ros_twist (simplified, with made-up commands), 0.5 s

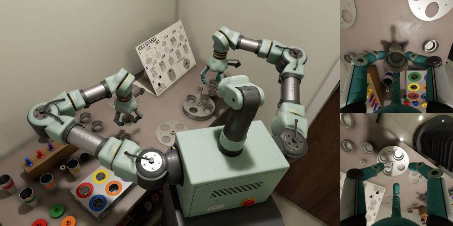R 535 -167 215, 0 0 -100, -65 76 0, 62, tips 0 -39 147, 34 19 147, -34 19 147. L 418 261 161, 12 -2 -99, -44 -90 -4, 48, tips 0 31 146, 29 -17 146, -28 -16 146. Base. Camera -335 273 969, 67 -18 -72, -21 -98 4

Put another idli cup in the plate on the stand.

right_twist: {linear: {x: 0.000, y: -0.002, z: 0.000}, angular: {x: 0.00, y: 0.00, z: 0.00}}
right_gripper: {position: 0.061}
right_thumb: {thumb_x: 0.000, thumb_y: 0.000, thumb_z: 0.000}
right_index: {index_x: 0.000, index_y: 0.000, index_z: 0.000}
right_middle: {middle_x: 0.000, middle_y: 0.000, middle_z: 0.000}
left_twist: {linear: {x: 0.021, y: -0.225, z: -0.010}, angular: {x: -0.01, y: 0.01, z: -0.66}}
left_gripper: {position: 0.033}
left_thumb: {thumb_x: 0.000, thumb_y: 0.000, thumb_z: 0.000}
left_index: {index_x: 0.000, index_y: 0.000, index_z: 0.000}
left_middle: {middle_x: 0.000, middle_y: 0.000, middle_z: 0.000}
cmd_vel: {linear: {x: 0.000, y: 0.000}, angular: {z: 0.000}}
